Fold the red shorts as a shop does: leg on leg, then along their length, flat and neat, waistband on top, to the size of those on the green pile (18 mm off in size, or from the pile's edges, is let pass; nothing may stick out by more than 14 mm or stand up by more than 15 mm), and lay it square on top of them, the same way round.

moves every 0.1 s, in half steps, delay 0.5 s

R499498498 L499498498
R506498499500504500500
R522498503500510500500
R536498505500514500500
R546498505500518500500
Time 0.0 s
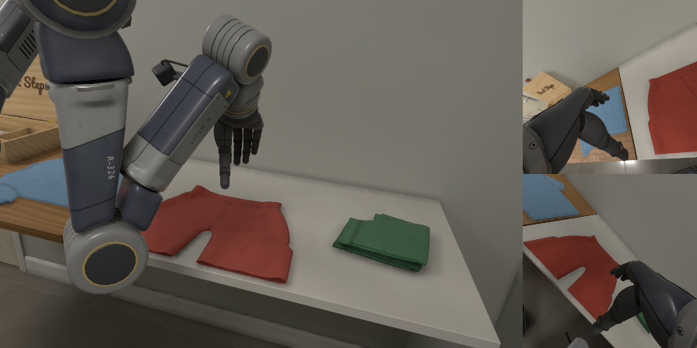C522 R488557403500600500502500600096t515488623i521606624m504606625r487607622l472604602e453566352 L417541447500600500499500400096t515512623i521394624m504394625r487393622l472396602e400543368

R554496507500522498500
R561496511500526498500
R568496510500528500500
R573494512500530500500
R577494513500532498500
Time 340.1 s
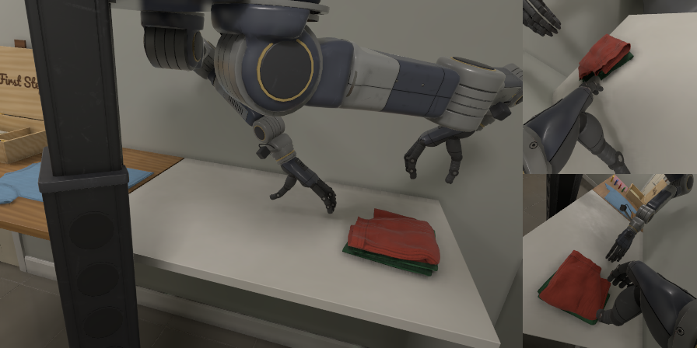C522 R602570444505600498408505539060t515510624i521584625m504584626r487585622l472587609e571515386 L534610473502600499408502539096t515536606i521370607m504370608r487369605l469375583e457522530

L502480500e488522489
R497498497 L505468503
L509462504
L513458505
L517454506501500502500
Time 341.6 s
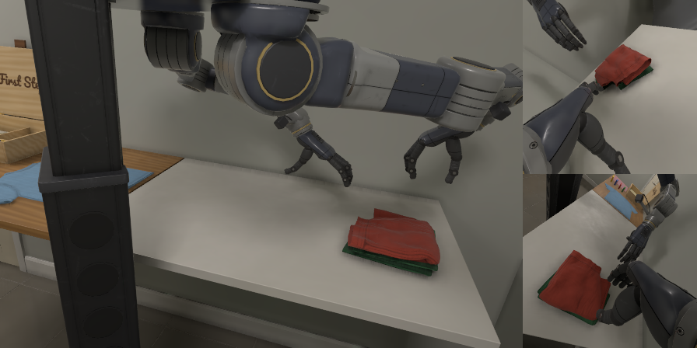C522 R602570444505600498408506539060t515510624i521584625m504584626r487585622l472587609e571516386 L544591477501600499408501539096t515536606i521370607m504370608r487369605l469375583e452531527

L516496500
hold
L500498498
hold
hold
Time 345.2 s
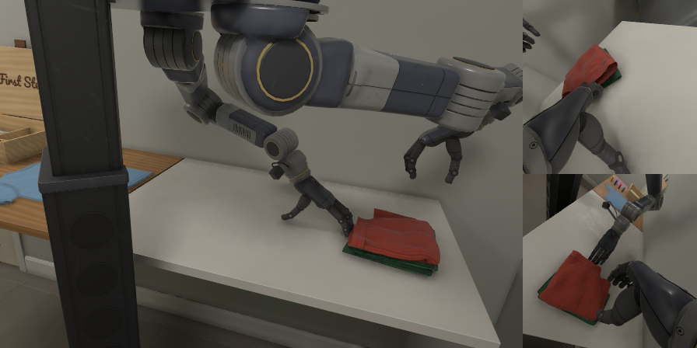C522 R602570444505600498408505539060t515510624i521584625m504584626r487585622l472587609e571516386 L541615453501600500408501539096t515536606i521370607m504370608r487369605l469375583e459553516

hold
L495494503t500493506i500509507m500509507r500509507l503507508
L490490508t500488510i500512510m500513510r500512510l503510511e497484512
L487488509i500512510m500512510r500512509l502511511
L489486512t500492506i500512508m500512508r500512508l501511510
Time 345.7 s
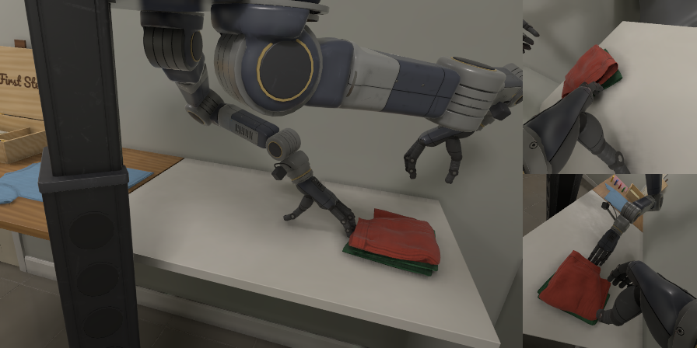C522 R602570444505600498408505539060t515510624i521584625m504584626r487585622l472587609e571516386 L543615453501600500408501539096t515536606i521370607m504370608r487369605l469375583e460553516

L493482513t500495503i500514508m500512507r500512508l500511509
L497480514t500496502i500513506m500513505r500511506l500510507
L500478516499500496500t500496502i500513504m500512503r500512503l500510506
L502476517498500491500t500495503i500510502m500511501r500512501l500509505
L506474518496500491500t500492505i500510501m500513501r500513500l500510505
L512472517496500491500t500492504i500513500m500512500r500512500l500511504
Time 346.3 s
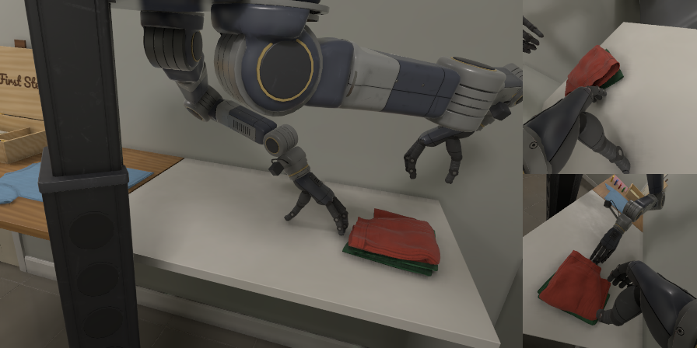C522 R602570444505600498408505539060t515510624i521584625m504584626r487585622l472587609e571516386 L541613455501600500408501539096t515524616i521384619m504384620r488383616l472387596e459550518

L518472519497500489500t500488503i500511500m500512500r500512500l501510502
L522470518495500488500t500488502i500504500m500505500r500505500
L529470517495500488500t500490501i500504500m500505500r500505500
L533472516495500488500t500488500
L538476513495500488500t500489500l500499500
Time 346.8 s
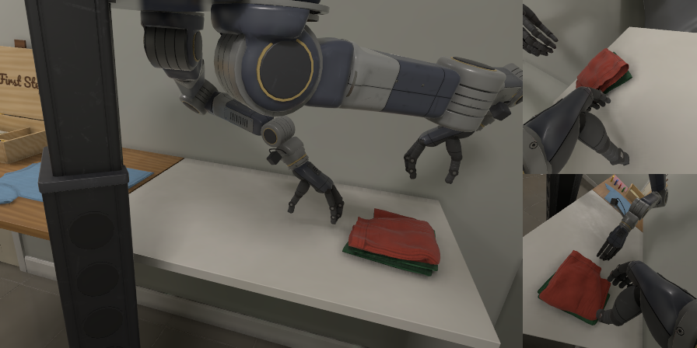C522 R602570444505600498408505539060t515510624i521584625m504584626r487585622l472587609e571516386 L542607459506600498408507539096t515516621i521404626m504404625r488403622l472405607e455546521

L542476512495500488500t500498500i500502500
L545480511497500487500t500488500i500508499m500504499
L547482509497500487500t500498500i500501500m500501500
L548486505495500488500t500487499i500505500m500503500
L550490504495500488500t500501499i500496500m500498500e537488501
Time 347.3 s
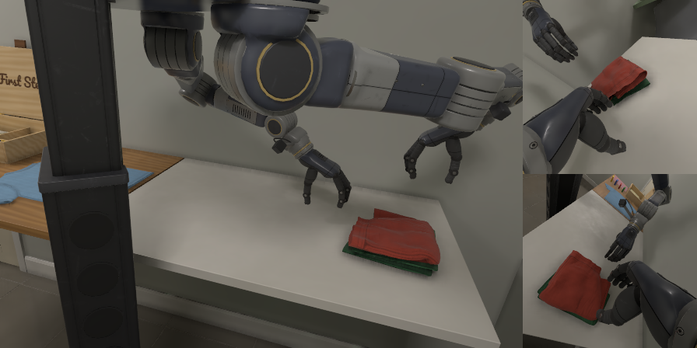C522 R602570444505600498408505539060t515510624i521584625m504584626r487585622l472587609e571516386 L549599464516598493409518538068t515499625i521416625m504416625r488415621l473415609e454541524

L549496502495500488500t500502500m500498500e538492497
L549498500497500487500e536498494
L546502499497500487500e535502492
L542506498497500489500
L538508497494500490500
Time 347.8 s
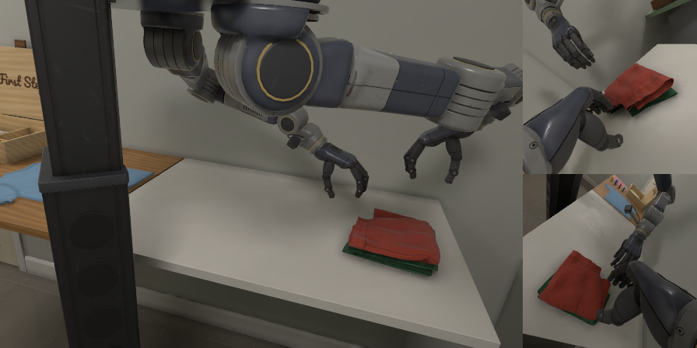C522 R602570444505600498408506539060t515510624i521584625m504584626r487585622l472587609e571516386 L562594467527596489412529537053t515488625i521420625m504418625r488416621l473414609e461538524

L534510494496500491500
L530512495496498491500
L526514494498500491500
L520516495499500494500
L516516494
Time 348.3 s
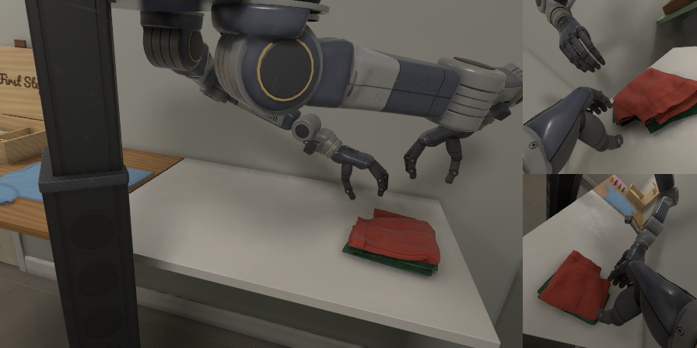C522 R602570444505600498408505539060t515510624i521584625m504584626r487585622l472587609e571516386 L576594467537592485416540536058t515490625i521417625m504417625r488416621l473414609e470537523

L512516493
L508514494
L503510497
hold
hold
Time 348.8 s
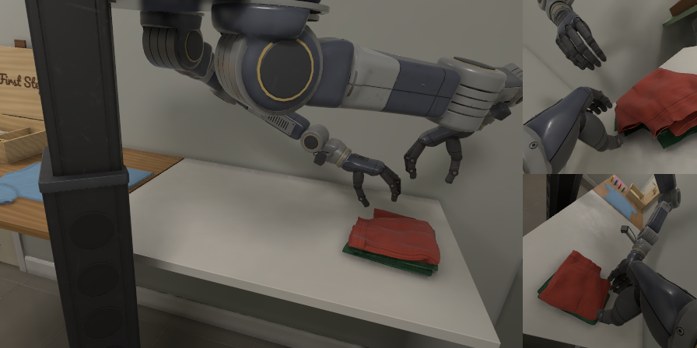C522 R602570444505600498408505539060t515510624i521584625m504584626r487585622l472587609e571515386 L585598466543588482419547535058t515490625i521417625m504417625r488416621l473414609e477538520

hold
L497506497500500502500
L495512495
L495516495
L497518497
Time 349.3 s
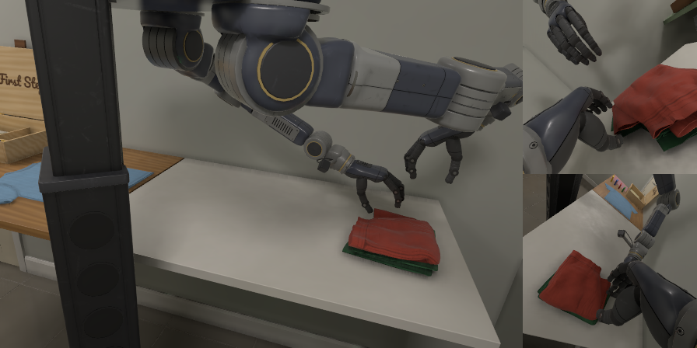C522 R602570444505600498408505539060t515510624i521584625m504584626r487585622l472587609e571515386 L587601466544588482419547534058t515490625i521417625m504417625r488416621l473414609e480539518

L499514498
L499510498
hold
hold
hold
hold
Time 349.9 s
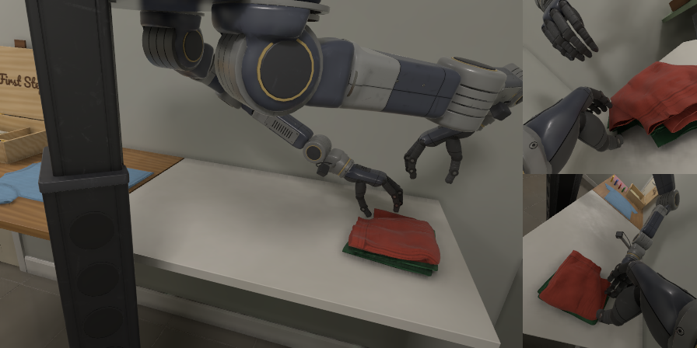C522 R602570444505600498408505539060t515510624i521584625m504584626r487585622l472587609e571516386 L587605465543588482419547534058t515490625i521417625m504417625r488416621l473414609e481539518

Lt500496500i500505500m500504500r500504500l500505500
L498500500t500495500m500505500r500505500l500506500
Li500505500m500505500r500505500l500505500
Lt500496500i500505500m500505500r500505500l500505500
Lt500496500i500505500m500505500r500505500l500505500
Lt500496500i500504500m500505500r500505500l500505500
Lt500496500i500504500m500505500r500505500l500505500
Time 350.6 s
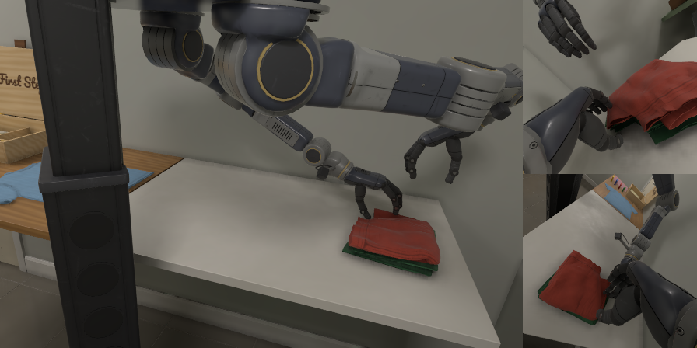C522 R602570444505600498408505539060t515510624i521584625m504584626r487585622l472587609e571516386 L587606465543588482419547534056t515489625i521418625m504417625r488417621l473415609e482540517

Lt500496500i500504500m500505500r500505500l500505500
Lt500495500i500504500m500505500r500505500l500505500
Lt500495500i500504500m500505500r500505500l500505500
Lt500495500i500504500m500505500r500505500l500505500
Lt500495500i500504500m500505500r500505500l500505500
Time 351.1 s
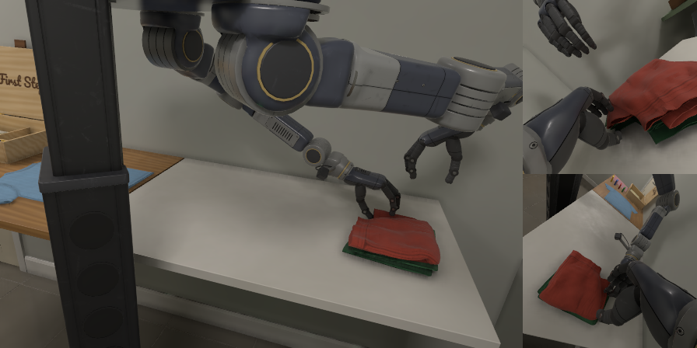C522 R602570444505600498408505539060t515510624i521584625m504584626r487585622l472587609e571516386 L587606465543588482419547534041t515482625i521426625m504426625r488425622l473424609e482540517

Lt500494500i500504500m500505500r500505500l500505500
Lt500494500i500504500m500505500r500505500l500505500
Lt500494500i500504500m500505500r500505500l500505500
Lt500494500i500504500m500505500r500505500l500505500
Lt500493499i500505500m500505500r500505500l500505500
